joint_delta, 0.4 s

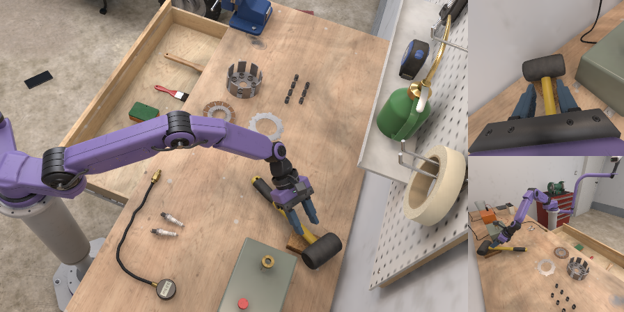R joints 31 -16 61 64 -68 49 -71, 639 -363 248, 18 -77 -61, -98 -21 -2, 42. Camera 223 -614 1260, 27 43 -86, 91 -40 9

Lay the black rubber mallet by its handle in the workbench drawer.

R466431430647415596659518
